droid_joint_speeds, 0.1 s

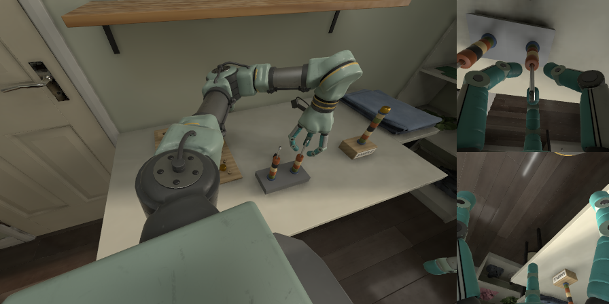R joints 116 18 -103 101 -96 98 138, 451 -34 227, 0 0 -100, 0 100 0, 142, tips 0 -82 147, 71 41 147, -71 41 147. L joints 82 63 -70 110 -136 130 35, 441 356 151, 0 0 -100, 82 58 0, 32, tips 0 24 147, 21 -12 147, -21 -12 147. Torso joints 254. Base. Head 67 46. Camera 57 76 551, 26 64 -72, 92 -38 0

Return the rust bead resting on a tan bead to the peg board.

[0.00, 0.00, 0.00, 0.00, 0.00, 0.00, 0.00, 0.00, 0.000, 0.000, 0.000, 0.000, 0.000, 0.000, 0.000, 0.000, 0.000, -0.14, 0.02, 0.02, 0.02, -0.01, -0.13, 0.07, 0.77, 0.000, 0.000, 0.000, 0.000, 0.000, 0.000, 0.000, 0.000, 0.000, 0.000, 0.000, 0.000, 0.00, 0.00, 0.00]
